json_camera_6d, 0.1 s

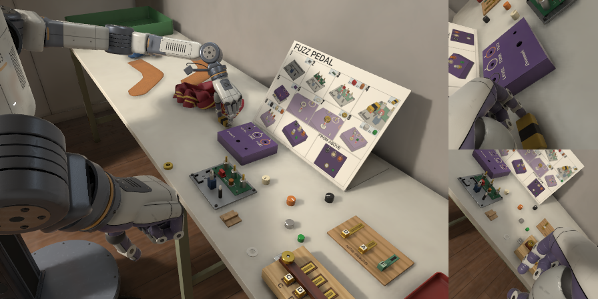R -103 123 442, -1 80 60, 64 -46 62, 11, tips 15 29 124, 15 65 126, 6 44 74, -10 40 66, -21 39 60. L 2 -107 1161, -1 80 60, -56 -50 66, 29, tips 15 -15 124, 15 -75 125, 7 -43 74, -10 -40 66, -21 -39 59. Base. Camera 627, 1 -80 -60
{"right": {"position": [-0.103, 0.123, 0.442], "rotation": [-0.772, -0.384, 0.507, 0.636, -0.456, 0.623], "gripper": 0.011, "thumb": [0.015, 0.029, 0.124], "index": [0.015, 0.065, 0.126], "middle": [0.006, 0.044, 0.074], "ring": [-0.010, 0.040, 0.066], "little": [-0.021, 0.039, 0.060]}, "left": {"position": [0.002, -0.107, 1.161], "rotation": [-0.827, 0.331, -0.455, -0.563, -0.495, 0.662], "gripper": 0.029, "thumb": [0.015, -0.015, 0.124], "index": [0.015, -0.075, 0.125], "middle": [0.007, -0.043, 0.074], "ring": [-0.010, -0.040, 0.066], "little": [-0.021, -0.039, 0.059]}, "base": [0.000, 0.000, 0.000]}

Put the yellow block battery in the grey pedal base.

{"right": {"position": [-0.103, 0.123, 0.442], "rotation": [-0.772, -0.384, 0.507, 0.636, -0.456, 0.623], "gripper": 0.011, "thumb": [0.015, 0.029, 0.124], "index": [0.015, 0.065, 0.126], "middle": [0.006, 0.044, 0.074], "ring": [-0.010, 0.040, 0.065], "little": [-0.021, 0.039, 0.059]}, "left": {"position": [0.002, -0.107, 1.162], "rotation": [-0.826, 0.331, -0.456, -0.563, -0.495, 0.661], "gripper": 0.013, "thumb": [0.016, -0.027, 0.122], "index": [0.016, -0.063, 0.123], "middle": [0.007, -0.043, 0.071], "ring": [-0.010, -0.040, 0.063], "little": [-0.021, -0.039, 0.056]}, "base": [0.000, 0.000, 0.000]}
